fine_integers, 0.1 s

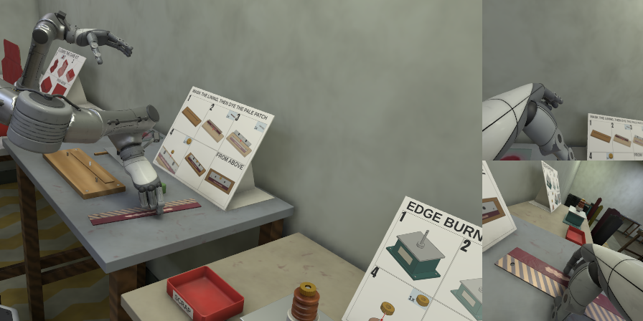R 596 -416 5, 17 1 -98, 1 -100 0, 30, tips 14 18 123, 17 81 123, 7 47 79, -11 43 70. L 639 112 346, 41 -73 -55, -91 -31 -26, 104, tips 9 10 133, 25 -112 135, 7 -113 135, -11 -113 131. Camera 199 -1450 558, 51 79 -34, 86 -51 9
59553,-41572,495,-31251,-76,-2733,2979,1426,1812,12322,1686,8123,12286,660,4699,7876,-1079,4345,7038,63868,11178,34643,19304,-15947,12483,10370,877,987,13311,2492,-11248,13484,653,-11251,13532,-1135,-11320,13130

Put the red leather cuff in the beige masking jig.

59568,-41652,648,-31282,-94,-2723,1479,1429,2290,12255,1754,7549,12213,659,4692,7753,-1079,4342,6818,63925,11080,34637,19296,-15952,12492,10370,877,987,13311,2492,-11248,13484,653,-11251,13532,-1135,-11320,13130
